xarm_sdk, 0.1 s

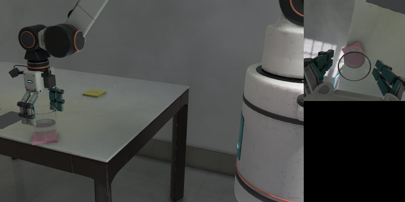R 750 61 725, 0 0 -100, 0 -100 0, 120. Camera 44 857 1146, 36 -87 -34, -92 -39 1
arm.set_servo_cartesian([750.4, 60.6, 725.4, 179.8, 0.1, 0.0])
arm.set_gripper_position(849)

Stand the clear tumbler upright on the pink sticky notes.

arm.set_servo_cartesian([750.5, 60.7, 758.6, 179.8, 0.1, 0.0])
arm.set_gripper_position(850)
